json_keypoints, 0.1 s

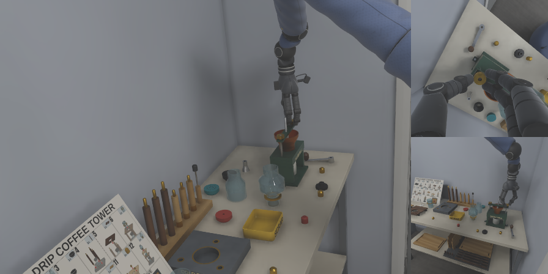R 372 -971 988, -1 0 -100, -14 99 0, 20, tips 0 -23 177, 15 21 179, -15 16 178. Base. Camera 506 687 1620, 11 -92 -37, -99 -6 -13
{"arm": {"points": [373.0, -970.8, 1108.2, 374.8, -990.2, 988.1, 369.1, -951.1, 988.2], "thumb": [0.0, -23.5, 176.7], "index": [15.2, 20.8, 178.5], "middle": [-15.2, 16.3, 178.4]}, "base": [0.0, 0.0, 0.000]}

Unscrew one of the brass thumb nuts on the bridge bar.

{"arm": {"points": [374.0, -970.6, 1107.3, 375.3, -981.4, 987.3, 370.3, -959.5, 987.4], "thumb": [0.0, -13.5, 173.7], "index": [15.2, 13.8, 176.5], "middle": [-15.2, 12.4, 176.4]}}
